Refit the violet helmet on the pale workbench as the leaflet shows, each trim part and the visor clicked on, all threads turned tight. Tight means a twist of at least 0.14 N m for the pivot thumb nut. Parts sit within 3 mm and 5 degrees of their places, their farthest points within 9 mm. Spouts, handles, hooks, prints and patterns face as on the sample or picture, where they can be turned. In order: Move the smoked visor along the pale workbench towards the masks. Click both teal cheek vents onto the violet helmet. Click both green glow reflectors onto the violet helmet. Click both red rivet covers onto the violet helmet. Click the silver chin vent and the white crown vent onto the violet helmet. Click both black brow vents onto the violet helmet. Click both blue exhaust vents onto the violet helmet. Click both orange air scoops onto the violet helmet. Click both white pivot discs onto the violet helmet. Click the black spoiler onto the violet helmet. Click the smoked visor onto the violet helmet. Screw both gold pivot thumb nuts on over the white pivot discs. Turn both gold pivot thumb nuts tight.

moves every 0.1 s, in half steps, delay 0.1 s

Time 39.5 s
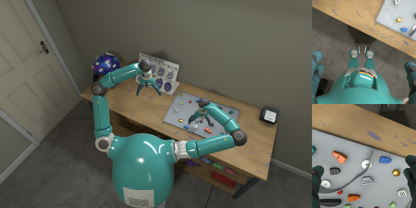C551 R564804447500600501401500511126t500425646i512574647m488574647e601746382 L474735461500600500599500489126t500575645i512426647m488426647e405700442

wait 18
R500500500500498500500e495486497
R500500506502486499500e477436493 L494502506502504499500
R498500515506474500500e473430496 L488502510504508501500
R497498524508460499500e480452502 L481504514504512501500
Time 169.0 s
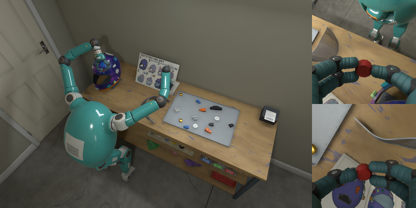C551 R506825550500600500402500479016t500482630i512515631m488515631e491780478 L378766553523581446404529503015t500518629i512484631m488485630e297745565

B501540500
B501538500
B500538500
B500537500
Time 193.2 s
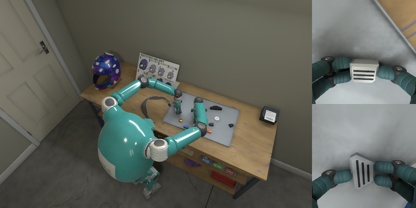C551 R567849485501600500499500400031t500475629i512522630m488522631e556776413 L527851508501600500472500596033t500525628i512475630m488475630e458763514

Rt500513494i500488495m500488495
Ri500489496
hold
Rt500513494
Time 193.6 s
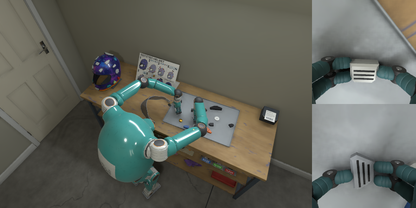C551 R567849485501600500499500400028t500476629i512521630m488521630e556776413 L527851508501600500473500596032t500525629i512476630m488476630e458763514

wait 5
L502498499
hold
hold
hold
R500494500 L500478506
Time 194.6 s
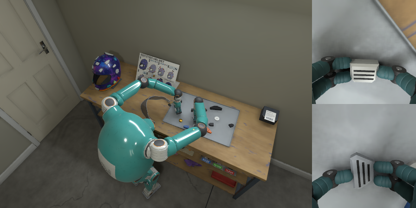C551 R567849485501600500499500400028t500476629i512521630m488521630e556776413 L527851508501600500473500596032t500525629i512476630m488476630e458763514

R501482497 L498452513501500502500
R505468496 L495426525503498501500
R506460494 L492410534503498501500e485440513
R510456491 L488398542
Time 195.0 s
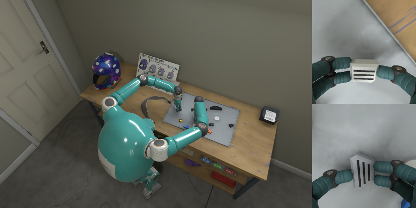C551 R567845485501600500499500400028t500476629i512521630m488521630e557774412 L527842511500600501472499596032t500525629i512476630m488476630e456757516

R515456487 L485394545501498504500
R516456484 L480392544
R519458481 L477390541
R521460481 L472390536500500500500
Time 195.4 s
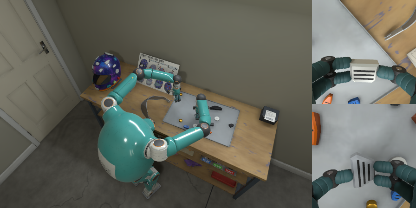C551 R570836482501600500499500400028t500476629i512521630m488521630e560768409 L524819520499600502471498596032t500525629i512476630m488476630e451744519

R522464478 L467392529
R522468478 L465400522497502499500
R521474479 L467410515
R518480484 L471432509497502499500
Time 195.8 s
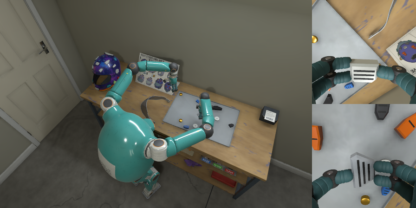C551 R575828478501600500499500400028t500476629i512521630m488521630e563764404 L517795527500600501471499596032t500525629i512476630m488476630e442732521

R513486489 L478452505
R506494494 L489478504
L498494501
R500500500499500498500
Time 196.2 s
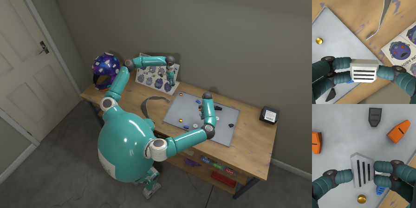C551 R578824475500600500499500400028t500476629i512521630m488521630e564762401 L512784528501600500472500596032t500525629i512476630m488476630e437727522

L500500500
hold
hold
hold
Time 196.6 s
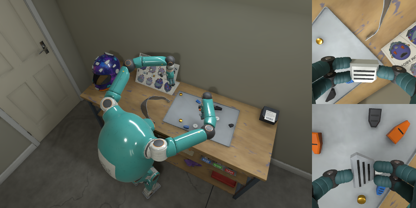C551 R578824475501600500499500400028t500476629i512521630m488521630e564762401 L512784528500600500472500596032t500525629i512476630m488476630e437727522

R502502499 Lt500487493i500511497m500511497
hold
hold
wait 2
B499502499
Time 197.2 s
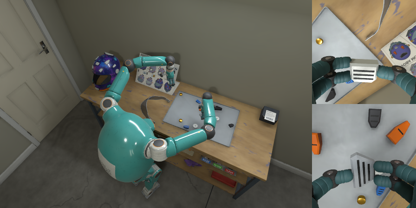C551 R578824475501600500499500400028t500476629i512521630m488521630e564762401 L512784528500600500472500596032t500525629i512475630m488475630e437727522

B497504498
B495506497
B493508496
B492511495
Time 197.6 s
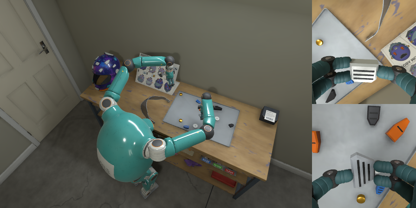C551 R576825474501600500498500400028t500476629i512521630m488521630e562762401 L511784528500600500473500596032t500525629i512475630m488475630e436727522

B491513494
B489515493
B487517492
B486518491
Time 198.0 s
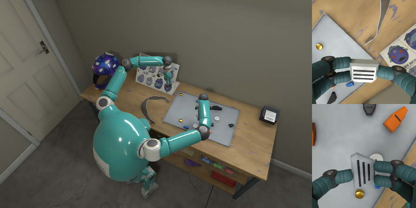C551 R571825473501600500496500400028t500476629i512521630m488521630e555762400 L507784528500600500475500597032t500525629i512475630m488475630e431727523

B485520490
B483522489
B482524489
B481526488
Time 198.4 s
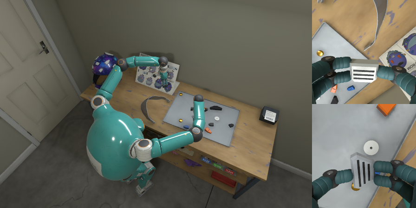C551 R561825470501600500493500400028t500476629i512521630m488521630e544762398 L498784527500600500478500598032t500525629i512475630m488475630e424727525

B480528487
B478529486
B477531485
B477532485
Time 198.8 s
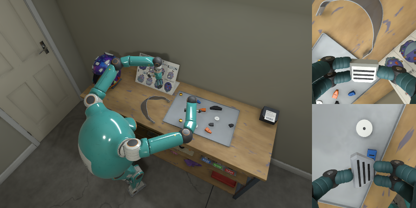C551 R550825467501600500489500401028t500476629i512521630m488521630e529762396 L489784527500600500481500598032t500525629i512475630m488475630e414727527

B476533485
B475534484
B474536483
B473537482
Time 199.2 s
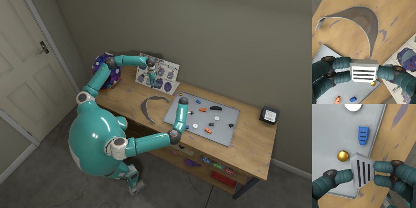C551 R533825464501600500484500401028t500476629i512521630m488521630e510762394 L476784527500600500487500599032t500525629i512475630m488475630e402727531

B472537482
B472538482
B471539482
B471540481
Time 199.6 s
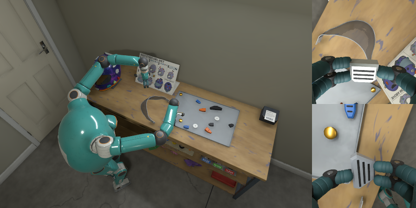C551 R515824462501600500479500402028t500476629i512521630m488521630e489762393 L462784528500600500492500600032t500525629i512475630m488475630e389727536

B471540481
B471540481
B470540481
B470541481
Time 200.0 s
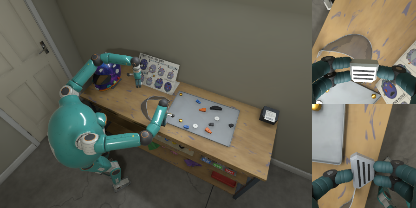C551 R497824461501600500473500404028t500476629i512521630m488521630e467762394 L447784530500600500498500600032t500525629i512475630m488475630e375727542

B470541481
B470541481
B471540481
B471540481
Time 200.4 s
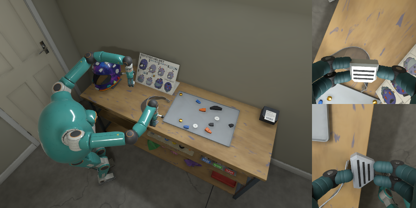C551 R478824461501600500467500406028t500476629i512521630m488521630e444762395 L432784533500600500504500600032t500525629i512475630m488475630e361727549

B471539481
B472539482
B472538482
B473537482
